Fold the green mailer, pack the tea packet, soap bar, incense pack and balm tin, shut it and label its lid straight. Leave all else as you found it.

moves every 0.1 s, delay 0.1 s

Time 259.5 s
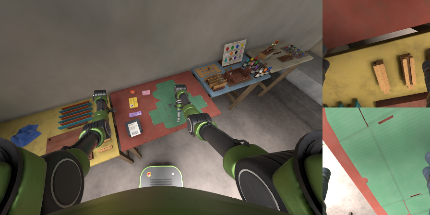C559 R540718372500600500498500600126t500425646i512574647m488574647e552632309 L400718360500600500502500400126t500575645i512426647m488426647e429635300

R501499498 L501499499
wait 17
R500499499501500500500t500501500i500499500m500499500 L501498498501500501500t500499500i500501500m500501500
R501499499508502501500t500509500i500491500m500491500 L503498498508499503500t500491500i500509500m500509500
R501497498515503503500t500512500i500488500m500488500 L506495497515498506500t500488500i500512500m500512500
R502495497519506504500t500511500i500489500m500489500 L510492496520496508500t500489500i500511500m500511500
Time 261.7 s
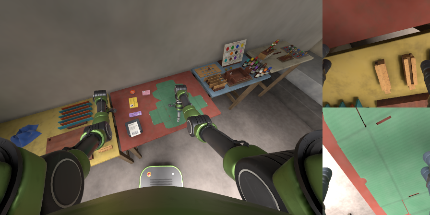C559 R540718372500600504499496600121t500430646i512568647m488568647e552633307 L400718359498600504503504400122t500570646i512431647m488431647e430636298

R502492497520509505500t500510499i500490499m500490499 L513488496521495509500t500489500i500511500m500511500
R502490498518513505500t500511500i500489500m500489500 L516486497522493508500t500497500i500502500m500502500
R502489500516516506500t500511500i500489500m500489500 L519484498521492507500t500486501i500511501m500511501
R502488502514518507500t500512500i500488500m500488500 L521482499521490505500t500496500i500504500m500504500
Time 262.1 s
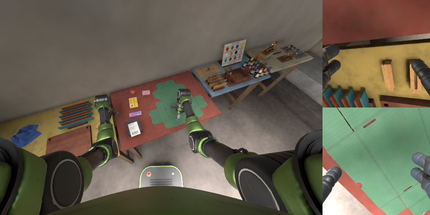C558 R540715373496596527511474596094t500444646i512555647m488555647e555645292 L404714360487595528508529405101t500560646i512441647m488441647e437647282

R502488503512519508500t500511498i500489497m500489497 L524481500521489503500
R502488503510520508500t500511493i500489492m500489492 L527480500521488502500t500493500i500506500m500506500
R502488504508520509500t500512487i500488486m500488486 L530480499520487500500t500479499i500515500m500515500
R503488505506520509500t500510492i500494496m500494496 L535482500519486497500t500502499i500499499m500499499
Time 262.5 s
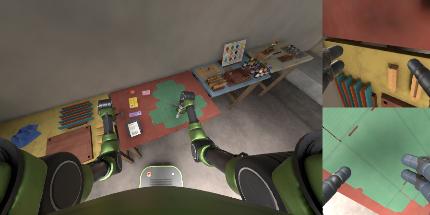C558 R541711375496591540535463586065t500458642i512540642m488540642e557649282 L412707361478585548518552417086t500551646i512448647m488448647e444653267

R503489506505520510500t500512497i500492499m500492499 L539485500518485495500t500508499
R503490508504521510500t500504494i500497495m500497495 L542489502516484492500
R503491509503521511500t500506498i500494497m500494497 L544493502514484490500
R503493510501521511500t500497496i500502496m500502496 L545495502513484488500i500498500m500498500
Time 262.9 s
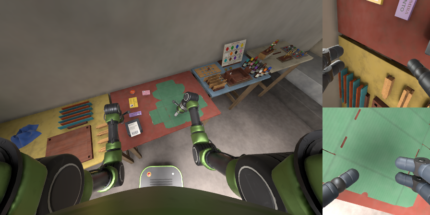C558 R541707378496588547561465571045t500469633i512531634m488531634e559651278 L427702362472574561538567436091t500555645i512447646m488447646e449655254

R503494510500520511500t500502498i500499499m500499499 L546497502511484487500
R503494511499520511500t500510494i500492497m500492497 L545497502509483485500
R504495511498520512500t500500499i500500499m500500499 L544497502508483484500
R504496511497520512500t500496499i500502497m500502497 L542497502507484483500
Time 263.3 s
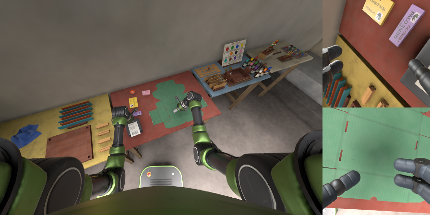C558 R542706382496588547581475554036t500475629i512527632m488527632e560650279 L442701363471572564560565454092t500555645i512446646m488446646e450655249

R504496511496520512500 L541497502506484483500
R504496511495519512500 L540497502504484483500
R504496511495519513500 L539497502503485482500
R504497511495519513500 L538497502501485482500
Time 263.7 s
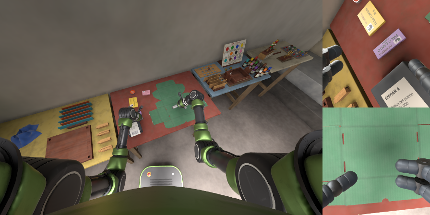C558 R544705386494590544592488537047t500467630i512532630m488532630e561650281 L455701364473573563577556469092t500555645i512446646m488446646e450655248

R504497511494519513500 L537497502501485481500
R503497511494518513500 L536497502500485481500
R503497510494517512500 L535497502499485481500
R502498506495512508500 L533497502497486481500
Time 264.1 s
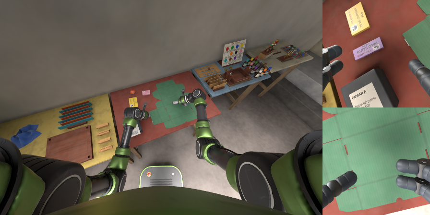C558 R545704390488592538599507513048t500467630i512532630m488532630e563648285 L469700365479579558593534487092t500555645i512446646m488446646e451655250

R501498503 L533497502496486481500
R500499500 L532496502496486481500
L530496502496487482500
R500499499 L521498501497491487500
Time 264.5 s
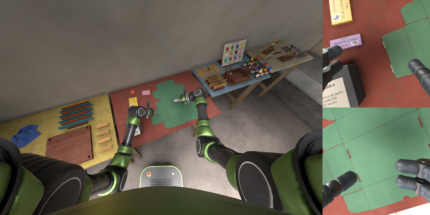C558 R545704391487592536599511507048t500467630i512532630m488532630e563648286 L479699366487584552599515501092t500555645i512446646m488446646e451655252

L511499500
hold
hold
hold
hold
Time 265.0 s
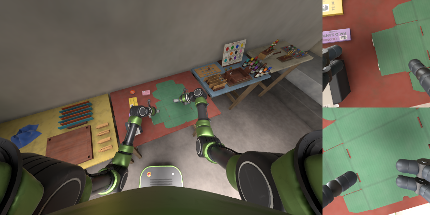C558 R545704391487592536599511507048t500467630i512532630m488532630e563648286 L483699366491586549600507506092t500555645i512446646m488446646e452655253

hold
L499499499
R500498498 L499498498
hold
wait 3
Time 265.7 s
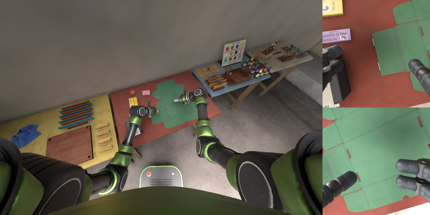C558 R545703391487592537599511507048t500467630i512532630m488532630e563648285 L483699366491586550600507506092t500555645i512446646m488446646e452655253

B501498501
B502492504
B504483508
B507474513
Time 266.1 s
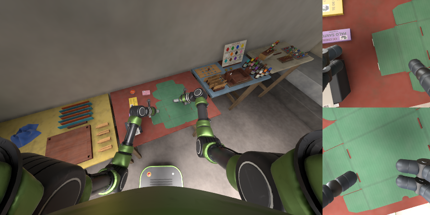C558 R546703391488592537599510507048t500467630i512532630m488532630e564648285 L484699366491586550600507506092t500555645i512446646m488446646e452655253

R503501500500500501500 B510465517
R504501500 B513458520
B514451523
L501500500 B516446526
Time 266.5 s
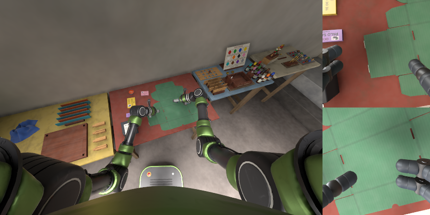C558 R545704391487592537599511507048t500467630i512532630m488532630e564648286 L484699366491586550600507506092t500555645i512446646m488446646e452655254

B517442528
B518439530
B519437531
B520436531
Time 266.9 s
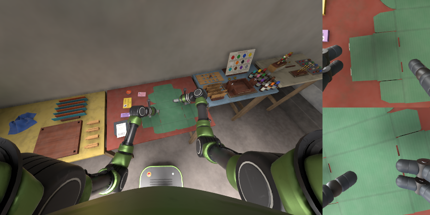C558 R545703391487592537599511507048t500467630i512532630m488532630e563648286 L483699366491586550600507506092t500555645i512446646m488446646e452655254

B519436531
B518438530
B518441529
B516445527
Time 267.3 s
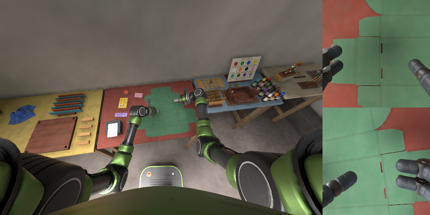C558 R545704391487592536599511507048t500467630i512532630m488532630e560648284 L483699366491586549600507506092t500555645i512446646m488446646e448655253

B514450524
B512457521
B511464518
B508472514
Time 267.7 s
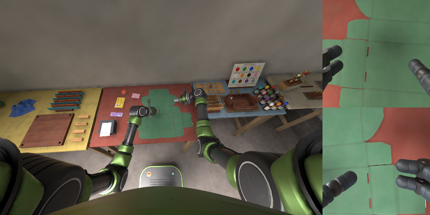C558 R544704391487592536599511507048t500467630i512532630m488532630e560648284 L482699366491586549600507506092t500555645i512446646m488446646e449655252

B506480509
B503489505
hold
hold
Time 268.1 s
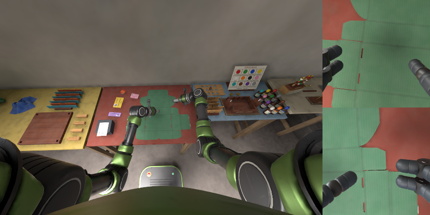C559 R544704390487592536599511507048t500467630i512532630m488532630e562648285 L482699366491586549600507506092t500555645i512446646m488446646e450655252

hold
hold
R501500500
hold
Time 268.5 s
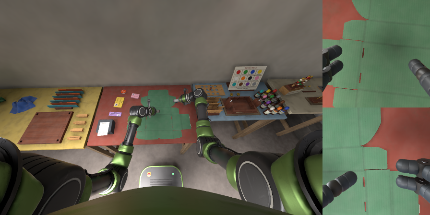C558 R545703391487592537599511507048t500467630i512532630m488532630e564648286 L484699366491586550600507506092t500555645i512446646m488446646e452655253

hold
hold
hold
hold
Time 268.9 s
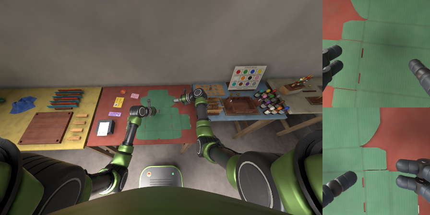C558 R545704391487592536599511507048t500467630i512532630m488532630e563648285 L483699366491586549600507506092t500555645i512446646m488446646e451655253

R500503499e500503502 L500503499e500504502
R500510499e500510502 L500510499e500511502
R500519499e500518502 L500519499e500519502
R500527499e500523502 L500527499e500524501
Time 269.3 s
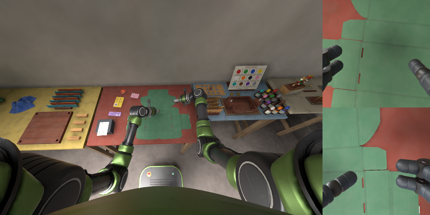C558 R545704391487592536599511507048t500467630i512532630m488532630e563648286 L483699366491586549600507506092t500555645i512446646m488446646e452655253

R500530499e500525502 L500530499e500526501
R500529499e500525502 L500530499e500526501
R500526499e500525502 L500527499e500526501
R499525499e500525502 L499525499e500526501
